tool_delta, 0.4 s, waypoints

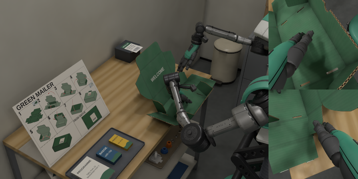R 341 1082 1635, 45 89 -8, -88 43 -22, 28, tips 55 104 74, 25 144 96, 5 150 106, -18 145 97, -40 123 85. L 205 1131 1317, -10 95 -29, -46 -30 -83, 29, tips 56 -104 74, 27 -143 96, 4 -153 102, -17 -142 101, -39 -121 88. Base. Camera 1954, 0 60 80, 100 1 0

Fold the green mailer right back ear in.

R555487506499493494499t501500500i502499501m500503496r500501500l500499500 L498500510493502496485t500500500i500499500m490509508r500497496l499498497 B500500500
